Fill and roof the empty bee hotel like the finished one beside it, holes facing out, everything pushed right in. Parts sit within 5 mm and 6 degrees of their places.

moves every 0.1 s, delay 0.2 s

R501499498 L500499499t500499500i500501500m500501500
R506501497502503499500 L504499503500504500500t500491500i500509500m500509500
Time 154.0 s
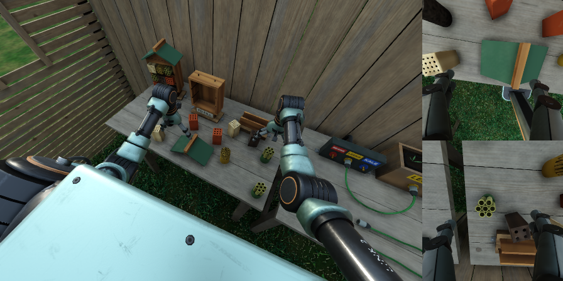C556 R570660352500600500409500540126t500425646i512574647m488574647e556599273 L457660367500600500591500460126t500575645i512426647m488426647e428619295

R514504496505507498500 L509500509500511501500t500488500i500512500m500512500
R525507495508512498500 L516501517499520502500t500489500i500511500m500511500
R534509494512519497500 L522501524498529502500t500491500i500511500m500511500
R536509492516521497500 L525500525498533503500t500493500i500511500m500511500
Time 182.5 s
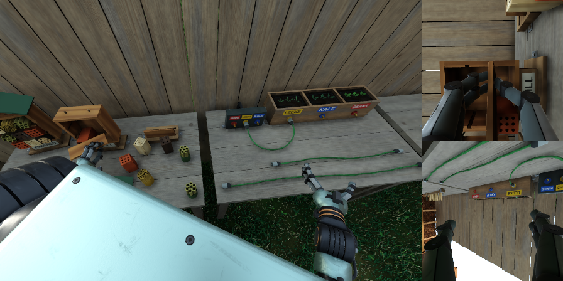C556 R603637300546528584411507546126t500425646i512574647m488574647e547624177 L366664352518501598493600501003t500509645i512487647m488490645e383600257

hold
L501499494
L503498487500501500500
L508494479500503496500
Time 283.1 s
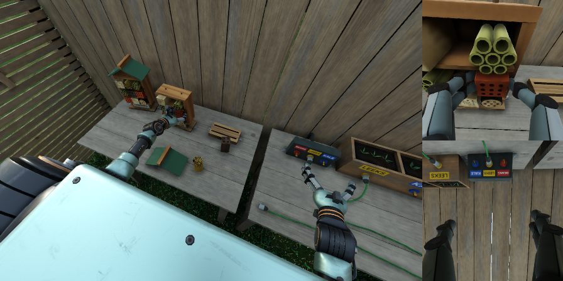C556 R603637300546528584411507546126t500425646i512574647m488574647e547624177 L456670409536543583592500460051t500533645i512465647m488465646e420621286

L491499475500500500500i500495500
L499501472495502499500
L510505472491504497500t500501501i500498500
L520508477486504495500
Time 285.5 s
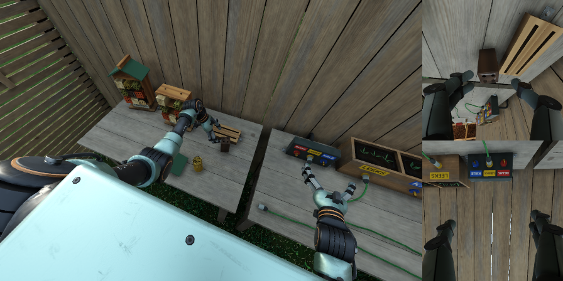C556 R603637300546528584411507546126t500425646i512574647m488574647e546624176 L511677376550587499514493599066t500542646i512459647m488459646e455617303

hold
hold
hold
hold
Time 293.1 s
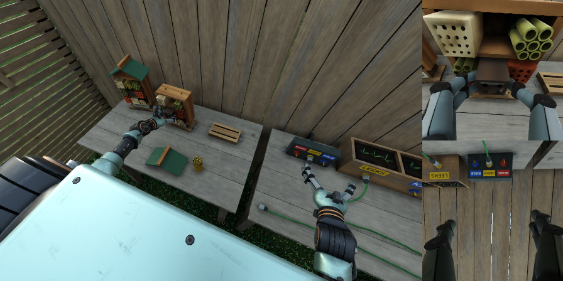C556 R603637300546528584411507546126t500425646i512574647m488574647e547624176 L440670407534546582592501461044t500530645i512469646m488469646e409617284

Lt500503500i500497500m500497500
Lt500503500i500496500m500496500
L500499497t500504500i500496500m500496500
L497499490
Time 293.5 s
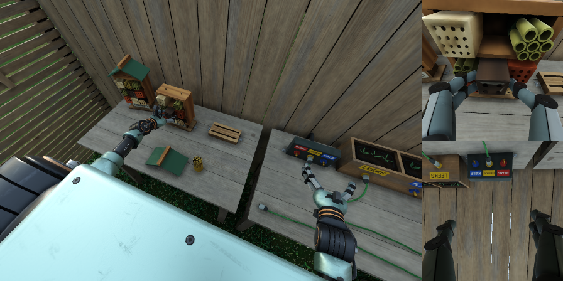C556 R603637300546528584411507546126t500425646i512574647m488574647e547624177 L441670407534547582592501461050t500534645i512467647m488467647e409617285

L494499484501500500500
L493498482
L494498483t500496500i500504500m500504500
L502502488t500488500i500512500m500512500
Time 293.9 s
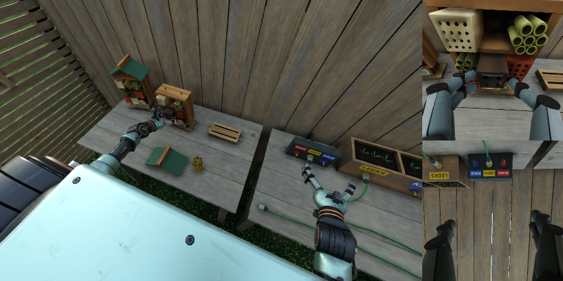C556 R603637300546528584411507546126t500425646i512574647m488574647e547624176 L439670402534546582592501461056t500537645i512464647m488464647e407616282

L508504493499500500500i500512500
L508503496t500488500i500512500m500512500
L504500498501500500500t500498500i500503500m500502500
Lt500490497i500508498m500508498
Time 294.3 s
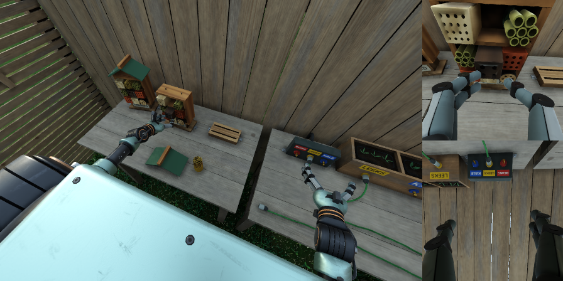C556 R603637300546528584411507546126t500425646i512574647m488574647e547624177 L440672398534547582592501461036t500527645i512473647m488474647e405616278

L499499499t500498500i500502500m500502500
L501499503t500491498i500507498m500508498
L504498508t500501502i500501501m500501501
L506499511t500496499i500504499m500504499
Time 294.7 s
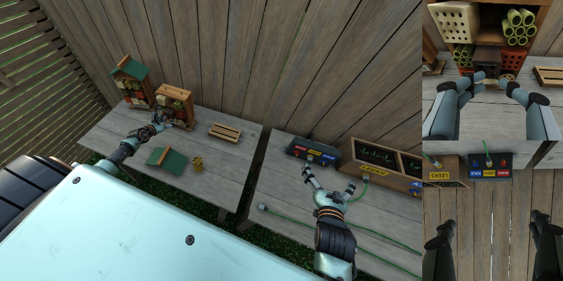C556 R603637300546528584411507546126t500425646i512574647m488574647e547624177 L440672399534546582592501461023t500520644i512479646m488479646e405617278

L506499512t500489496i500510497m500509497
L506499511t500502501i500500501m500500501
L505498509i500497502
L504498507t500508503i500493503
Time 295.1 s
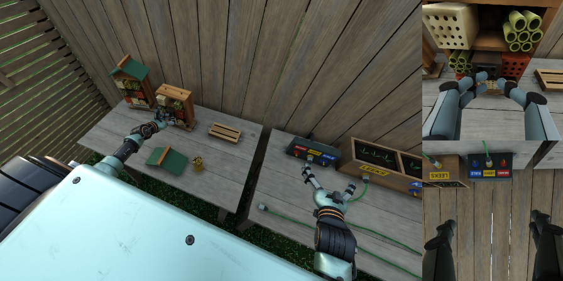C556 R603637300546528584411507546126t500425646i512574647m488574647e547624177 L442672404534546582592501461010t500513643i512486644m488486644e409618281

L503498505i500495502m500497501
Li500494502
hold
Li500493502
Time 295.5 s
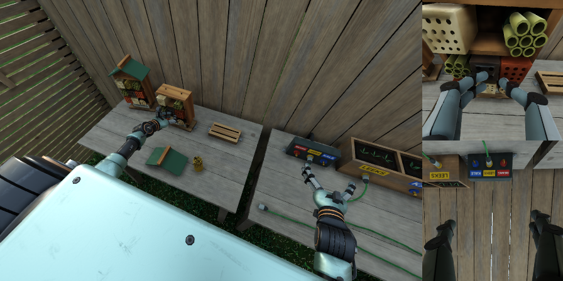C556 R603637300546527585411507546126t500425646i512574647m488574647e547624177 L444672407534546582592501461020t500520645i512484646m488482647e412618285

Li500492502
L501498501
L499498495i500491503
L496499488499500500500
L494501479497500498500i500498501
L496501473494500495500i500504499
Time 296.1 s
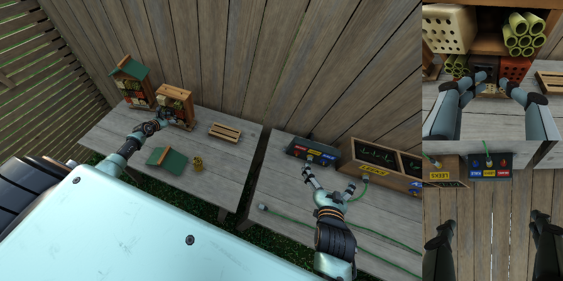C556 R603637300546528584411507546126t500425646i512574647m488574647e547624177 L443672406534546582592501461023t500520645i512479647m488481647e411618284

L504503475486499491500
L513505479479498486500t500504500i500500499m500496500
L518506482475496485500t500513500i500490499m500487500
L520506483474494486500t500521500i500481500m500479500
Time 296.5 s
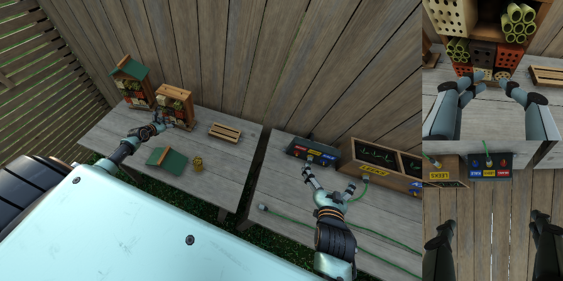C556 R603637300546527585411507546126t500425646i512574647m488574647e547624177 L443673396537553577592490463023t500520645i512479647m488481647e405616278

L520505482474493487500t500518500i500482500m500481500
L521504480474492487500
L520503477474490489500
L519502476473489491500
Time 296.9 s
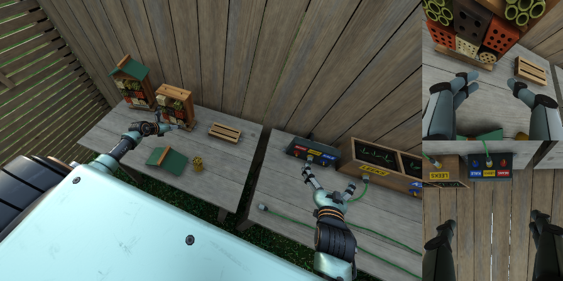C556 R603637300546528584411507546126t500425646i512574647m488574647e547624176 L451677388544569557589459481056t500537646i512465647m488464647e405616280

L518501475473489492500
L519501474472488493500
L519500473471487495500
L518499472471486497500
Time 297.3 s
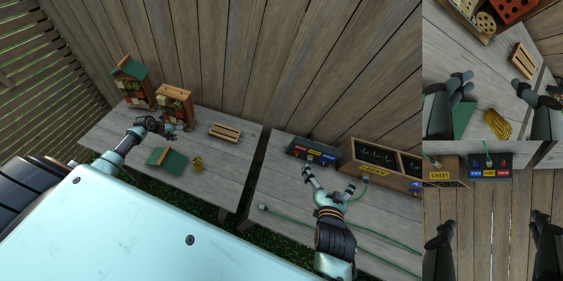C556 R603637300546528584411507546126t500425646i512574647m488574647e547624177 L459679378548581534582445514065t500542646i512460647m488459647e409617283

L518498469471485499500
L517497468471484501500
L516496468471484503500
L516495468471484504500
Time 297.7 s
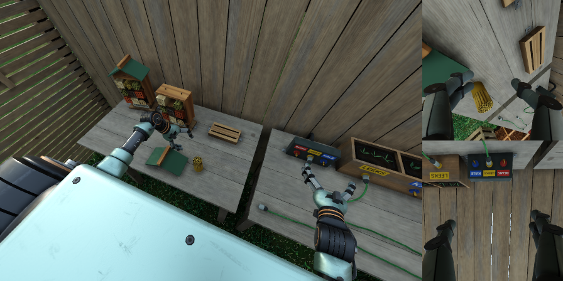C556 R603637300546528584411507546126t500425646i512574647m488574647e547624177 L467679365548588507572456553065t500542645i512459647m488459647e415619285

L514495472475486505500
L510495479481489505500
L506497486488493504500
L503498492494497502500
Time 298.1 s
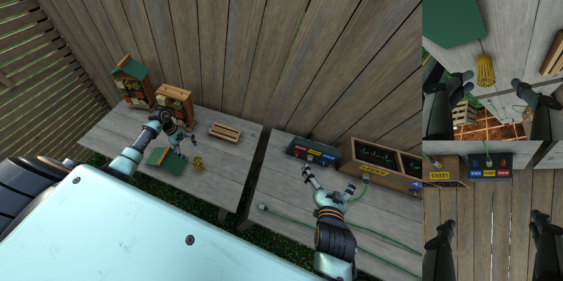C556 R603637300546528584411507546126t500425646i512574647m488574647e547624177 L473677351544588482558488580065t500542645i512459647m488459647e422622287

L501498496497499501500
hold
hold
hold
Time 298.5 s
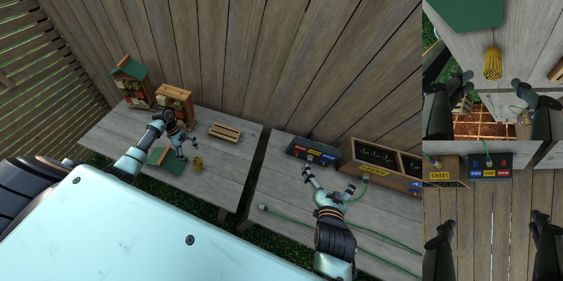C556 R603637300546528584411507546126t500425646i512574647m488574647e547624177 L475677347542587474553501585065t500542645i512459647m488459647e425622287

hold
L507510496501500499500
L513521492
L514525490
L512521492t500496500i500504500m500504500
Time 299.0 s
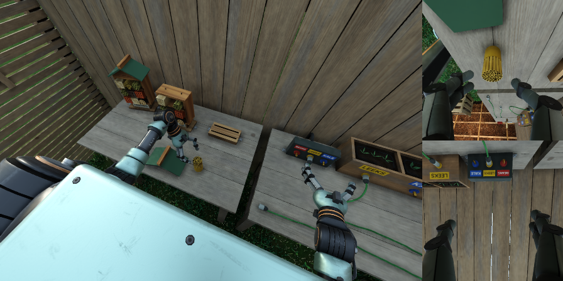C556 R603637300546528584411507546126t500425646i512574647m488574647e547624176 L477680346543587474553500585065t500542645i512459647m488459647e426623287

L508515494t500495500i500505500m500505500
L504509496t500491500i500509500m500509500
L502505498t500488500i500512500m500512500
L501502498t500489500i500512500m500512500
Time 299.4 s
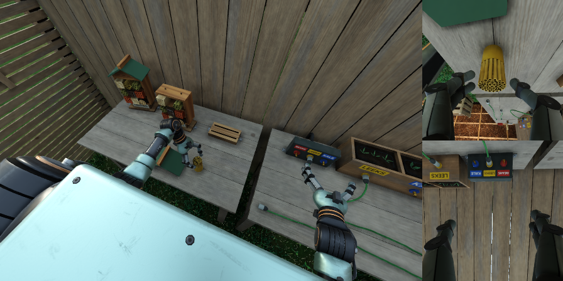C556 R603637300546528584411507546126t500425646i512574647m488574647e547624177 L481688344542587474553500585059t500538646i512463647m488462647e431625284

Lt500494499i500505499m500505499
Lt500486496i500511497m500509497
Lt500477492i500517495m500515495
Lt500476491i500519494m500517495
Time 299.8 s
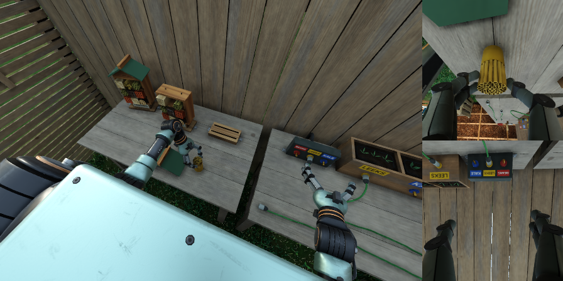C556 R603637300546528584411507546126t500425646i512574647m488574647e547624177 L482689343543587474553500585044t500531646i512470647m488470647e432626284

L500495499t500475491i500520494m500518495
L500489499t500476492m500519495
L498480503504501499500
L494475508509503498500
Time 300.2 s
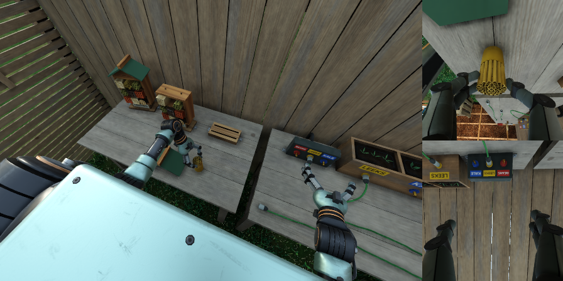C556 R603637300546528584411507546126t500425646i512574647m488574647e547624177 L482688343542587474553500585041t500529645i512470647m488471646e432626284

L486480516517506497500
L479488524525508496500
L475492528528509498500
L473492528529509501500
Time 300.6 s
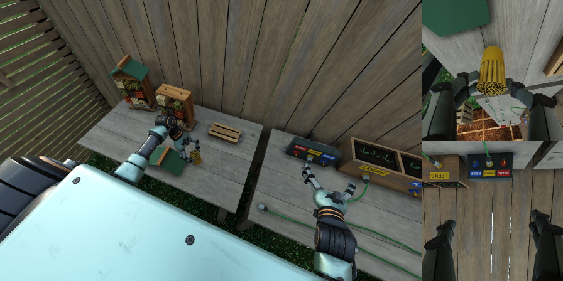C556 R603637300546528585411507546126t500425646i512574647m488574647e547624177 L478680349544589488558482580041t500529645i512470647m488471646e425624282

L473492527528509504500
L474491525527509505500
L474489524527510507500
L473488523526511508500
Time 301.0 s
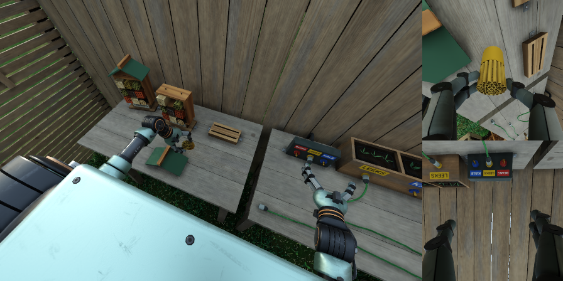C556 R603637300546528584411507546126t500425646i512574647m488574647e547624177 L467677363543588519568455557041t500529645i512470647m488471646e412620279

L474488521525511509500
L474487520525512511500
L473485518525513513500
L473484516525513514500
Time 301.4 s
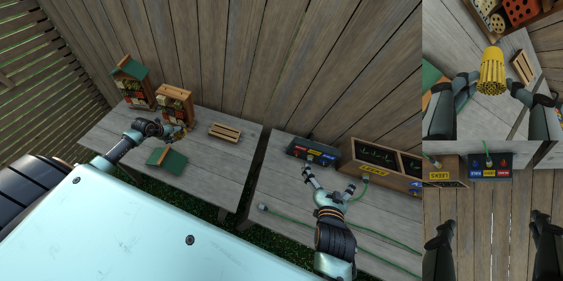C556 R603637300546528584411507546126t500425646i512574647m488574647e547624177 L455672374538581545581448525041t500529645i512470647m488471646e401614276

L474483515525513515500
L475482514524514515500
L476480514523514516500
L478479514523514517500
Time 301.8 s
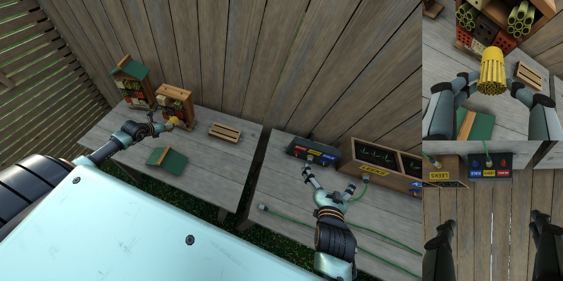C556 R603637300546528585411507546126t500425646i512574647m488574647e547624177 L443665382533567566593464490041t500529645i512470647m488471646e391607274

L483481513519512515500
L488484511515509511500
L493489508510505507500
L497494504505503504500
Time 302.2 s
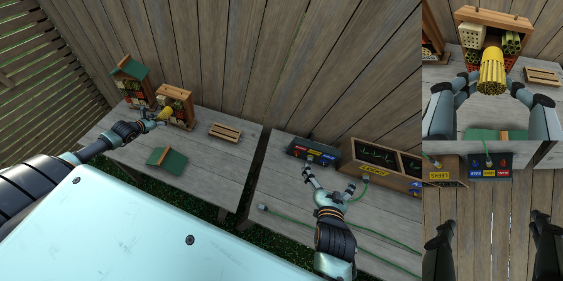C556 R603637300546528584411507546126t500425646i512574647m488574647e547624177 L435657388534553578593492464041t500529645i512470647m488471646e385599274

L499497501502501501500
L500498499
hold
hold
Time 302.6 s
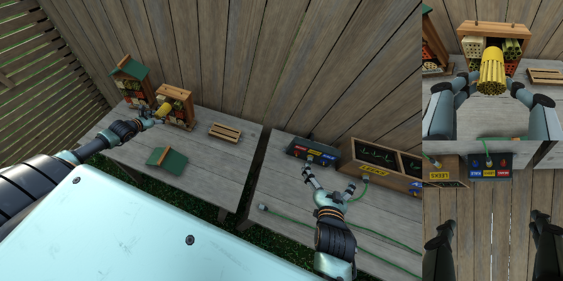C556 R603637300546528584411507546126t500425646i512574647m488574647e547624177 L433655390535549580592500460041t500529645i512470647m488471646e384597275

L501499500503499500500
L502499502504499500500
L505499506503500500500
L506498510
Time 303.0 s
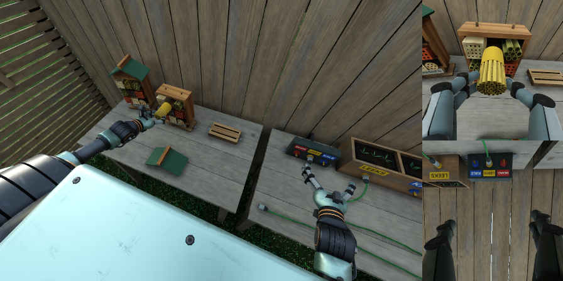C556 R603637300546528584411507546126t500425646i512574647m488574647e547624177 L433655390534547581592500461041t500529645i512470647m488471646e384598275

L506499512
L506499513
L507499512
L507498512
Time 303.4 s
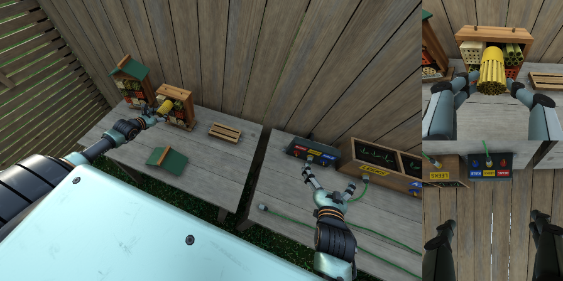C556 R603637300546528584411507546126t500425646i512574647m488574647e547624177 L435655395534546582592501461041t500529645i512470647m488471646e388603276

L507498515
L508499516
L507500514
L506499510
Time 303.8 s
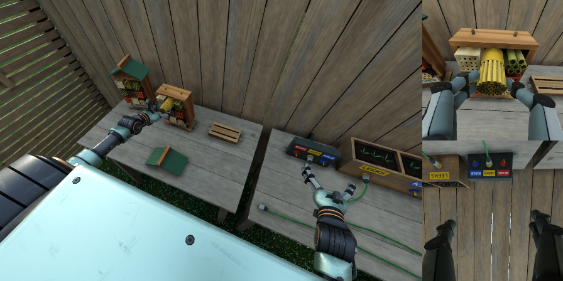C556 R603637300546528584411507546126t500425646i512574647m488574647e547624177 L438655402534546582592501461041t500529645i512470647m488471646e395608280

L504499506
L503498504
hold
hold
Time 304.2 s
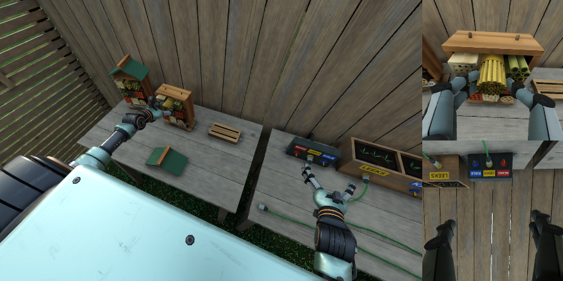C556 R603637300546528584411507546126t500425646i512574647m488574647e547624177 L440655406534546582592501461041t500529645i512470647m488471646e400611283

L500499499
hold
hold
Lt500482495i500516496m500514497
L501498499499500500500t500494499i500505499m500505499
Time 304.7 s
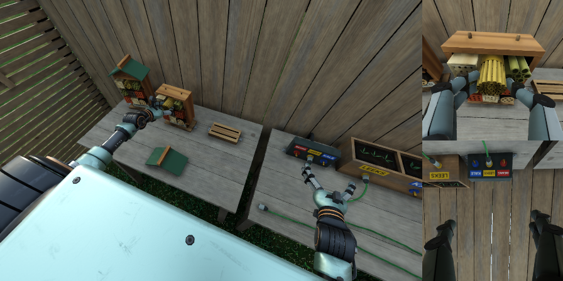C556 R603637300546528584411507546126t500425646i512574647m488574647e547624177 L441655407534546582592501461041t500529645i512470647m488471646e401611284

Lt500501500i500499500m500499500
Lt500502500i500498500m500498500
L500499499t500503500i500496500m500497500
L499499498t500503500i500495500m500496500
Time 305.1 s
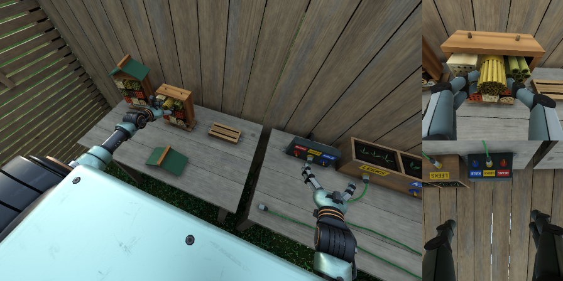C556 R603637300546528584411507546126t500425646i512574647m488574647e547624177 L441655407534547582592501461045t500531645i512469647m488470646e401611284

L496499491501500500500t500505500i500493500m500495500
L494499483t500505500i500495500
L493498481t500503500i500498500
L495498483t500495500i500505500m500504500
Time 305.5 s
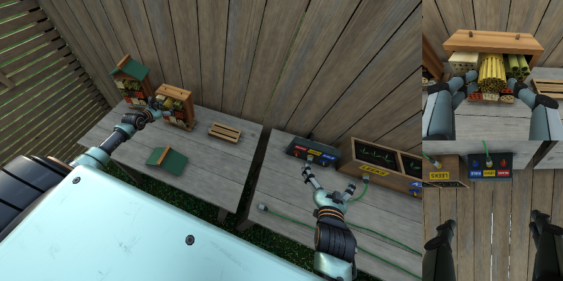C556 R603637300546528584411507546126t500425646i512574647m488574647e547624176 L439655404534546582592501461053t500535645i512465647m488466646e399611282

L502501487t500488500i500512500m500512500
L508504492499500500500t500488500i500512500
L507503497500500500500t500488500i500512500m500512500
Lt500497500i500502500m500502500
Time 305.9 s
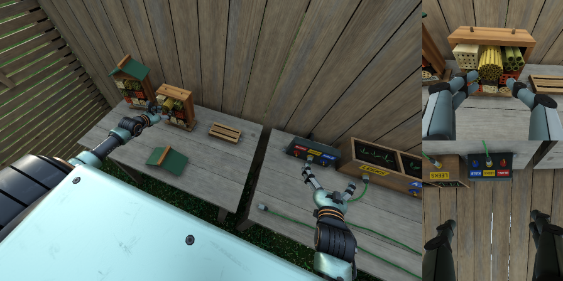C556 R603637300546527584411507546126t500425646i512574647m488574647e547624177 L439656399534546582592501461043t500530645i512470647m488470647e394608279

L501499499501500500500t500490497i500508498m500507498
L500498499t500499500i500502500m500501500
L502498503t500491497i500508498m500507498
L504498508t500501502i500501501m500501501
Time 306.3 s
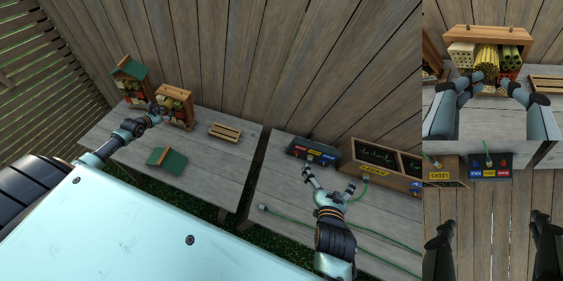C556 R603637300546528584411507546126t500425646i512574647m488574647e547624177 L440656398534545582592501461025t500520644i512478646m488478646e395609277

L506499510t500496499i500504499m500504499
L506499511t500489497i500509498m500509498
L505499510t500502501i500500501m500500501
L505499509
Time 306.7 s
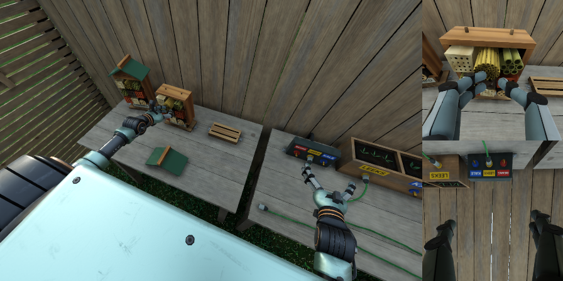C556 R603637300546528584411507546126t500425646i512574647m488574647e547624177 L442656402534545582592501461018t500517644i512482646m488482646e399611280

L503498507i500495502
L503498504
L502498503i500497501
Li500495501
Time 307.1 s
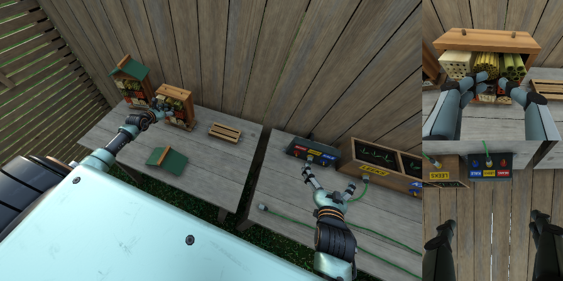C556 R603637300546528584411507546126t500425646i512574647m488574647e547624177 L443656406534546582592501461019t500519645i512484646m488482647e403613283

Li500494502
Li500494502
L501498500i500493503
L499498495
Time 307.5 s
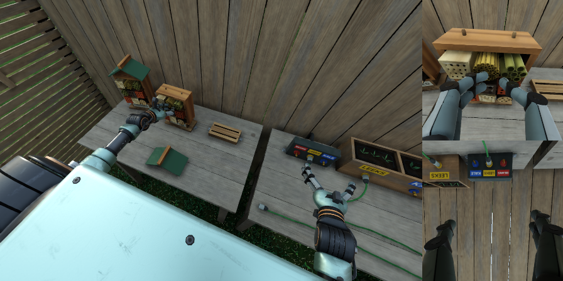C556 R603637300546527584411507546126t500425646i512574647m488574647e547624177 L444657407534546582592501461020t500520646i512484645m488482647e404613284

L496499489500500500500i500492503
L493500480i500497501
L491501471498501501500i500502499
L493508463491502504500
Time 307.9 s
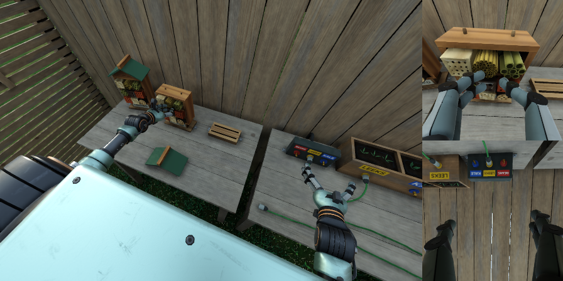C556 R603637300546528584411507546126t500425646i512574647m488574647e547624176 L442657403534546582592501461023t500520646i512478648m488482647e401612281

L496516458484502506500t500504500i500499499m500495500
L498521455480502507500t500506500i500496500m500493500
L499521455479501508500m500494500
L498519453479500508500i500497500
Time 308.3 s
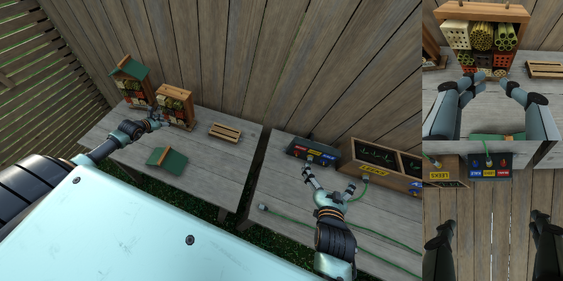C556 R603637300546527585411507546126t500425646i512574647m488574647e547624177 L439662388532561573591500459025t500522646i512479647m488480647e391606275

L497517451480499508500
L495515448481497508500
L495513449482496508500
L495509457485497506500
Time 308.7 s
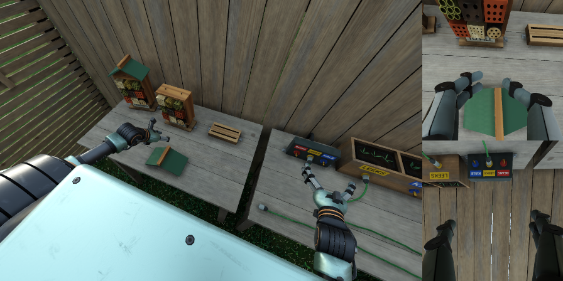C556 R603637300546528584411507546126t500425646i512574647m488574647e547624177 L438672366523583551592499460034t500526646i512475647m488475647e385600272

L496506466488497505500
L497503480493498503500
L499502490496499502500
L500500495
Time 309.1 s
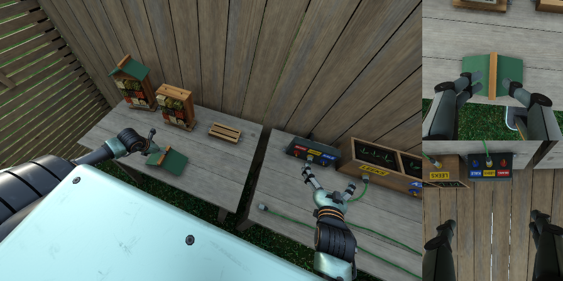C556 R603637300546527584411507546126t500425646i512574647m488574647e547624177 L435676349513593535594500465034t500526646i512475647m488475647e382597269

L501499498
hold
hold
L501511503
L502523507
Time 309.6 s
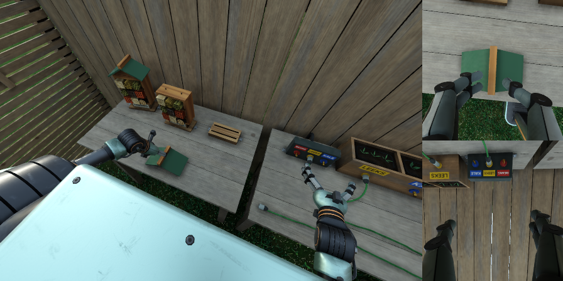C556 R603637300546528584411507546126t500425646i512574647m488574647e547624177 L435676348512594532594500466034t500526646i512475647m488475647e382597269

L504525508
L504522507t500496500i500505500m500505500
L503516505500500500500t500495500i500506500
L503510503t500491500i500509500m500509500
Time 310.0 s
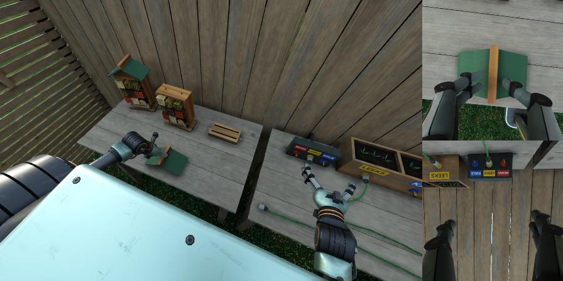C556 R603637300546528584411507546126t500425646i512574647m488574647e547624177 L436684350512594532594500466034t500526646i512475647m488475647e390607266

L501505501t500497499i500503499m500502499
L500502500t500491497i500507498m500507498
Lt500495500i500506500m500505500
Lt500497501i500504501m500504501
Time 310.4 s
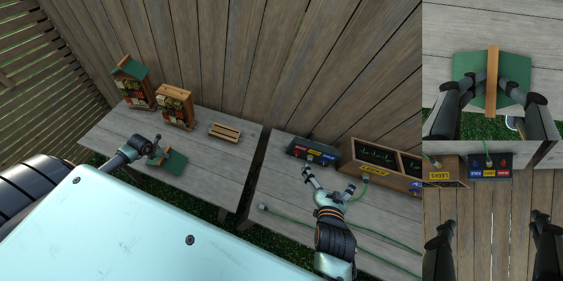C556 R603637300546528584411507546126t500425646i512574647m488574647e547624177 L436690352512594532594500466020t500519645i512482647m488482647e395612265

Lt500499500i500502500m500501500
Lt500490495i500508496m500507496
Lt500481490i500515492m500514493
L501498499t500480489i500516492m500515493
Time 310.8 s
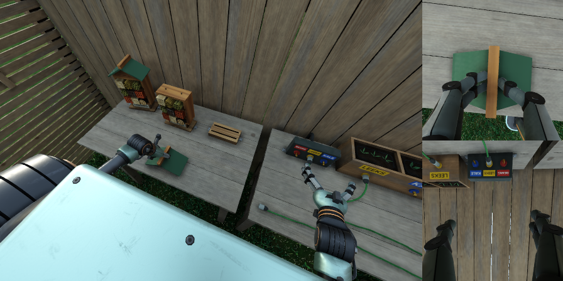C556 R603637300546528584411507546126t500425646i512574647m488574647e547624177 L436690352512594532594500466016t500517646i512484647m488484647e396612265

L501494499t500479490i500517493m500516494
L501487500
L501476505500499499500t500480491
L501466512500497499500
